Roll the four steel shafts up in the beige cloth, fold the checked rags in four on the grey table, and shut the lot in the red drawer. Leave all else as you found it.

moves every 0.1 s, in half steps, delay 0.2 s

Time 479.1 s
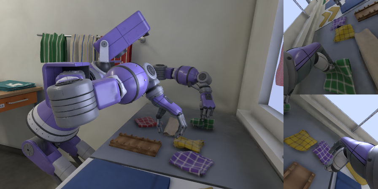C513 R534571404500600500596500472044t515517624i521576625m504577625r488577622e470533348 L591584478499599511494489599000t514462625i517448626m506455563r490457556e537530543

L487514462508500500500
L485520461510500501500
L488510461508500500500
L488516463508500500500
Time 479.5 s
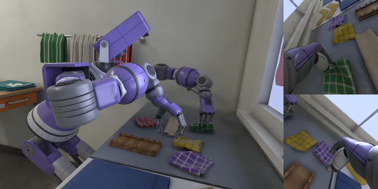C513 R534571404500600500596500472044t515517624i521576625m504577625r488577622e470533348 L588588470499599516494484599000t514462625i517448626m506455563r490457556e539529537

L490516468508500500500
L491512472
L491508478504500501500
R500500500 L495506485503500500500
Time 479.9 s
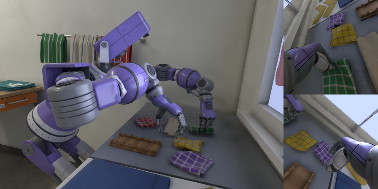C513 R534571404500600500596500472044t515517624i521576625m504577625r488577622e470533348 L586591463499598522494478597000t514462625i517448626m506455563r490457556e540529531

L498504490503500500500
L499502496
hold
L500500500
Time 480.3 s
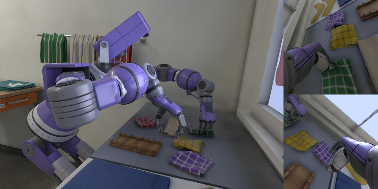C513 R534571404500600500596500472044t515517624i521576625m504577625r488577622e470533348 L585592460499597524494476597000t514462625i517448626m506455563r490457556e541529528

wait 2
Lt503479491i503519491m500500503r500501502
Lt502499497i500496499m500501506r500501505
Lt501513499i499487499m500503509r500502509
Lt500516500i497481499m500501508r500502508
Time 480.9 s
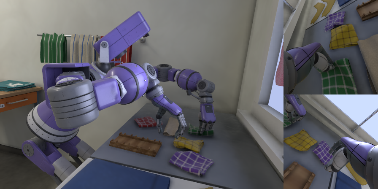C513 R534571404500600500596500472044t515517624i521576625m504577625r488577622e470533348 L585592460499597524494476597000t515462625i518448626m506455564r490458557e541529528

Lt500515501i497483500m500500503
Lt500506500i499492500m500499502
Lt500501500m500499502
hold
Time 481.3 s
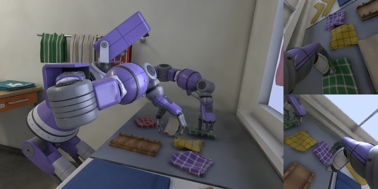C513 R534571404500600500596500472044t515517624i521576625m504577625r488577622e470533348 L585592460499597524494476597019t515477624i515429625m506457572r490460566e541529528

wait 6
L500500497
L499502496497500500500
L497500492494498500500
L496496490493496499500
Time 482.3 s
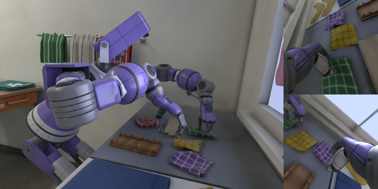C513 R534571404500600500596500472044t515517624i521576625m504577625r488577622e470533348 L585592460499597524494476597020t515477624i515429625m506456574r490460566e541530528

L494486492490494499500e496488513
L493478496490492499500
L493472499490492499500
L492474500490492499500
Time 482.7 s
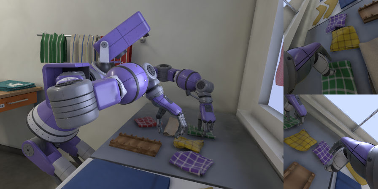C513 R534571404500600500596500472044t515517624i521576625m504577625r488577622e469533348 L584590458498598518491482598020t515477624i515429625m506456574r490460566e540528531

L493472499490490499500
L493474499492490500500
L494476500493492499500
L494480500493494499500
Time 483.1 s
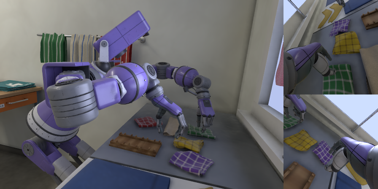C513 R534571404500600500596500472044t515517624i521576625m504577625r488577622e469533348 L582585457499599511484489598020t515477624i515429625m506456574r490460566e539526536

L496486499494496500500
L499490499497496500500
hold
hold
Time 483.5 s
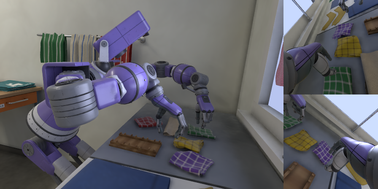C513 R534571404500600500596500472044t515517624i521576625m504577625r488577622e469533348 L581581457499600507480493598020t515477624i515429625m506456574r490460566e538525538

hold
B499499502
B496497508
B493495517
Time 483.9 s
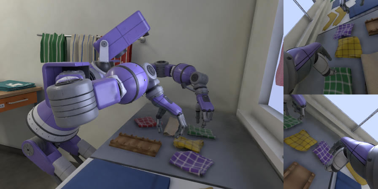C513 R534571404500600500596500472044t515517624i521576625m504577625r488577622e470533348 L581581457499600507479493598020t515477624i515429625m506456574r490460566e537525538

B489492527
B486488537
B483485546
B480482554
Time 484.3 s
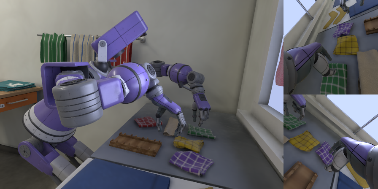C513 R534571410500600500598500479044t515517624i521576625m504577625r488577622e474533349 L577581466498600507473493596020t515477624i515429625m506456574r490460566e528525543

B477480560
B475477568
B473476572
L500500500 B471474579
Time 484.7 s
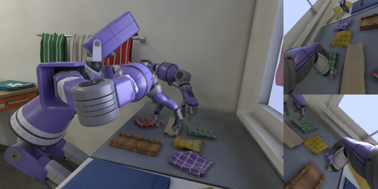C513 R533571422500600500600500496044t515517624i521576625m504577625r488577622e483533352 L566581484497600506457493590020t515477624i515429625m506456574r490460566e505525553

B470473581
B469471584
B469471586
B468470588
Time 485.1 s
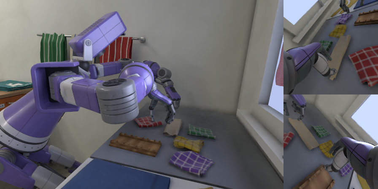C513 R528571439500600499598500519044t515517624i521576625m504577625r488577622e496533359 L546581507496600505438493578020t515477624i515429625m506456574r490460566e470525560

B468470587
B469471584
B470472582
B472474579
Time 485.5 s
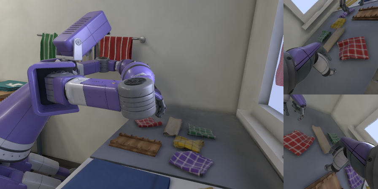C513 R518571454500600500591500542044t515517624i521576625m504577625r488577622e507533369 L519580525495600504420493560020t515477624i515429625m506456574r490460566e433525557

B473476573
B475477569
B477479562
B480482554
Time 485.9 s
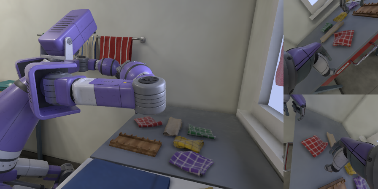C513 R507571466500600500580500561044t515517624i521576625m504577625r488577622e514533380 L493581535494600503409493542020t515477624i515429625m506456574r490460566e401525548

B483486545
B486489537
B489491529
B492494519
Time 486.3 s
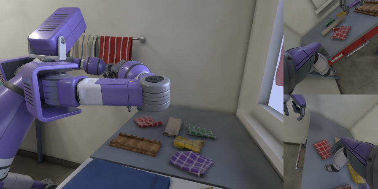C513 R499571472500600500570500571044t515517624i521576625m504577625r488577622e517533388 L475580538494600502404493529020t515477624i515429625m506456574r490460566e383525539

B496497509
hold
hold
hold
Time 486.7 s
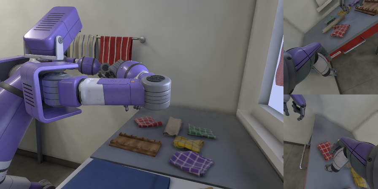C513 R496571473500600500568500573044t515517624i521576625m504577625r488577622e518533390 L470580539493600502404493525020t515477624i515429625m506456574r490460566e378525536

hold
Li500501501
Lt500502500i500498501m500500501
Lt500510502i501491502m499500514r500501508
Lt500522502i502477501m498484537r500499529
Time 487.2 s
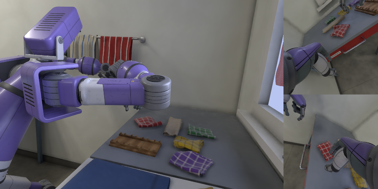C513 R497571473500600500568500573044t515517624i521576625m504577625r488577622e518533390 L470581539493600502404493525020t515477624i515428626m506456575r490460566e378525536

Lt500529499i503474499m497452546r498470552
Lt500524497i502478497m499441533r498442546
Li504487498m500454513r498440524
Lt500506498m501482500r500461503
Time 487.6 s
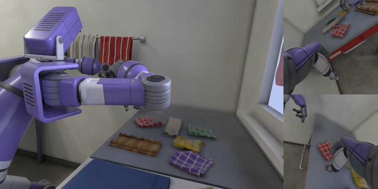C513 R497571473500600500568500573044t515517624i521576625m504577625r488577622e518533390 L470581539493600502404493525083t515506625i518401626m503415624r488434619e378525536

Lm500493500r500483498
hold
Lt500501500
hold
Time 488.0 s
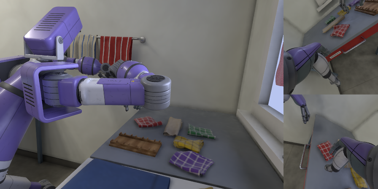C513 R497571473500600500568500573044t515517624i521576625m504577625r488577622e518533390 L470581539493600502404493525096t515512623i521396625m504394625r487394622e378525536

hold
L499502499499500499500t500493502i500501501m500502500r500501500
L499502496497500497500t500488502i500507501m500508500r500507500
L497504492497500494500i500512501m500512500r500512500
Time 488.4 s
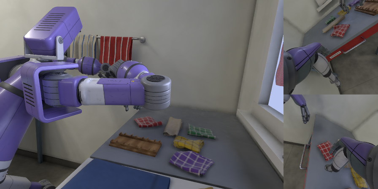C513 R497571473500600500568500573044t515517624i521576625m504577625r488577622e518533390 L470581539494600502404493525096t515511623i521396625m504394626r487394622e378525536

L498506487496502493500t500489500i500512500m500511500r500511500
L497512483493502490500t500491499i500510499m500511499r500511500
L495514479491502486500t500491500i500509500m500512500r500511500
L493516476490502485500t500490500i500511500m500512500r500511500
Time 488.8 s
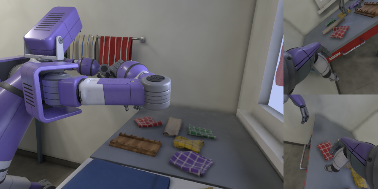C513 R497571473500600500568500573044t515517624i521576625m504577625r488577622e518533390 L470582536499600498404499526071t515496625i521411626m504408625r488407622e375527537

L492516473488502483500t500488500i500512500m500512500r500512500
L492518470487502482500i500511500m500512500r500512500
L491520469487502479500t500491500i500505500m500511500r500512500
L491520469487502479500t500492500i500505500m500505500r500505500
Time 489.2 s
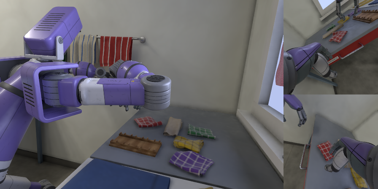C513 R497571473500600500568500573044t515517624i521576625m504577625r488577622e518533390 L469585530510599491405513527044t515483625i521425626m504423625r488423622e369533538

L494522469487504479500t500497500i500504500m500504500r500504500
L497522469486504480500i500501500m500501500
L498524468487502482500t500496499i500504499m500503499
L501524467488502483500t500498500i500501500m500501500
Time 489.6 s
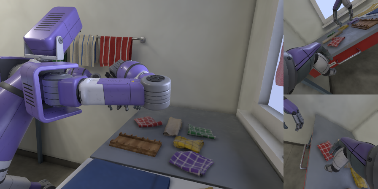C513 R497571473500600500568500573044t515517624i521576625m504577625r488577622e518533390 L468589523524595481408529527033t515478625i521430626m504430625r488430622e362541538

L504528467488502483500t500497500i500503500m500501500e489540495
L509530470488504483500t500501500i500499500m500499500e497540494
L512528473490502485500e501544493
L514530471491502486500t500501500
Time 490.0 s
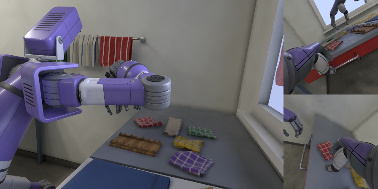C513 R497571473500600500568500573044t515517624i521576625m504577625r488577622e518533390 L469594517535590473413541526028t515475624i521432625m504431625r488430622e360549537

L512528473493502487500
L515528473491502486500
L515528473491502486500
L515530473491502489500
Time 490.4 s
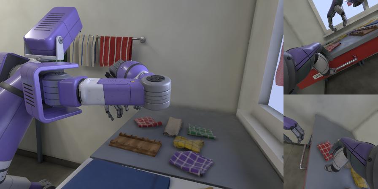C513 R497571473500600500568500573044t515517624i521576625m504577625r488577622e518533390 L473600511543584467418551524030t515476624i521431625m504430625r488430622e361559535

L514530474491502489500
L515528476493500490500
L517530477496500490500
L515526481497500494500
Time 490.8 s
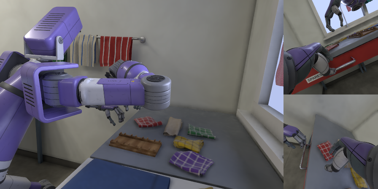C513 R497571473500600500568500573044t515517624i521576625m504577625r488577622e518533390 L476606505549579462422559522030t515476624i521431625m504430625r488430622e362570531

L512522484
L513518490499500499500
L511514491
L507510496
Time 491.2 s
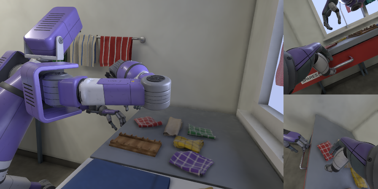C513 R497571473500600500568500573044t515517624i521576625m504577625r488577622e518533390 L479611502551577461424561521030t515476624i521431625m504430625r488430622e365576528

L503506497
L501504499
hold
hold
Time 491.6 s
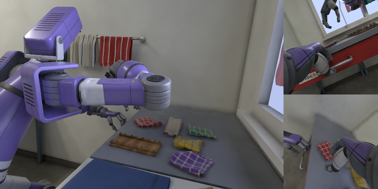C513 R497571473500600500568500573044t515517624i521576625m504577625r488577622e518533390 L480612501551576460424562521030t515476624i521431625m504430625r488430622e366577527

hold
L500502500500500497500
L500502500499500496500
L501506499497502492500
L501508499496502487500
L501510499494502486500
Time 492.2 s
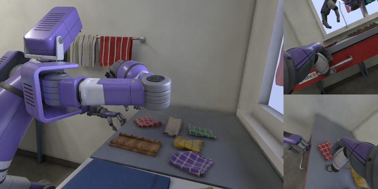C513 R497571473500600500568500573044t515517624i521576625m504577625r488577622e518533390 L480612501553575460426563521030t515476624i521431625m504430625r488430622e366580525

L501510499493502485500
L501514499494502483500
L503516497494502483500
L506514494494500489500
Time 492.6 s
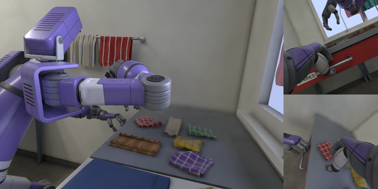C513 R497571473500600500568500573044t515517624i521576625m504577625r488577622e518533390 L480614501559567456433572519030t515476624i521431625m504430625r488430622e366588519

L510512493497500494500
L510508493
L508508494
L507506496
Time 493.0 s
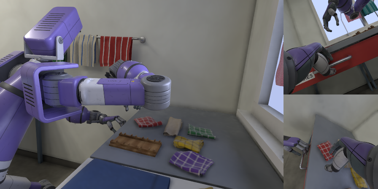C513 R497571473500600500568500573044t515517624i521576625m504577625r488577622e518533390 L482617500564562454438577518030t515476624i521431625m504430625r488430622e368593515

L504506496
L503504497
hold
hold
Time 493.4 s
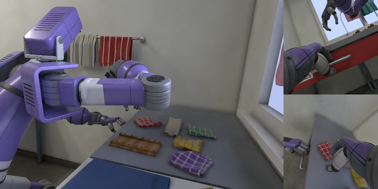C513 R497571473500600500568500573044t515517624i521576625m504577625r488577622e518533390 L483618499564562454438577518030t515476624i521431625m504430625r488430622e369594514

hold
Lt500495500i500504500m500504500r500506500
hold
Lt500495500i500504500m500504500r500506500
Lt500496500i500504500m500504500r500506500
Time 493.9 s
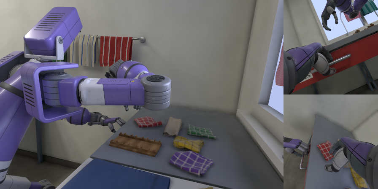C513 R497571473500600500568500573044t515517624i521576625m504577625r488577622e518533390 L483618499564562454438577518024t515473624i521434625m504433625r488435622e369594514

Lt500496500i500504500m500504500r500506500
Lt500496500i500504500m500504500r500506500
Lt500496500i500504500m500504500r500506500
Lt500496500i500504500m500504500r500506500
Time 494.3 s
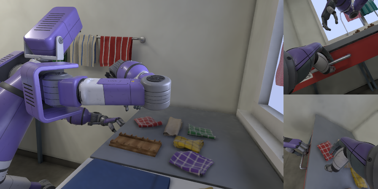C513 R497571473500600500568500573044t515517624i521576625m504577625r488577622e518533390 L483618499564562454438577518015t515468624i521438625m504438625r488442622e369594514

Lt500496500i500505500m500504500r500506500
Lt500496500i500505500m500504500
Lt499495500i500499500m500504500
Lt500500499i500499499m500504500r500501499
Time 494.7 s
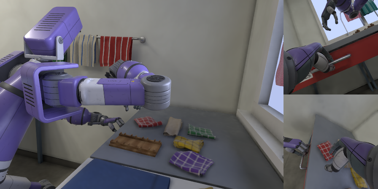C513 R497571473500600500568500573044t515517624i521576625m504577625r488577622e518533390 L483618499564562454438577518006t515464625i521442626m504443625r487448622e369594514

Lt500501499m500505500
L500500500t500497499i500501500m499500500
Lt501486496i499507498m500501498
Lt502476491i499513495m500504496r501503499
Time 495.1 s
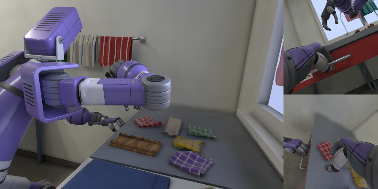C513 R497571473500600500568500573044t515517624i521576625m504577625r488577622e518533390 L483618499564562454438577518005t515464624i521441625m504446626r487448622e369594514

Lt503470487i499517493m501508496r501504498
Lt503473487r501505498
hold
Lt503475488
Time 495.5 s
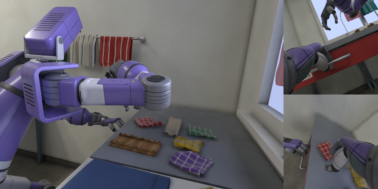C513 R497571473500600500568500573044t515517624i521576625m504577625r488577622e518533390 L483619499563562454438577518000t515458623i521443625m504448624r488450621e369594514

Li499516493m500505497r500503499
Lr500502499
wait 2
L496494501
L494494503
L492496503
L489496503
L487496504
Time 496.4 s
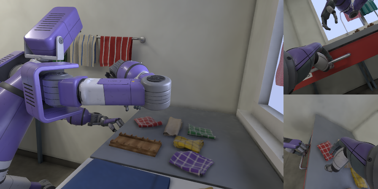C513 R497571473500600500568500573044t515517624i521576625m504577625r488577622e518533390 L483619499563562454438577518000t515458623i520443625m504448624r487450621e369594513

L489496503
L492496503m501504498
hold
L496496501
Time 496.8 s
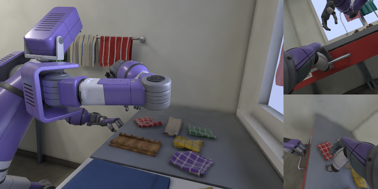C513 R497571473500600500568500573044t515517624i521576625m504577625r488577622e518533390 L481619499563562454438577518000t515458623i520443625m504448624r487450621e367594514

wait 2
L494496503
L492496503
L486496503
L482496505
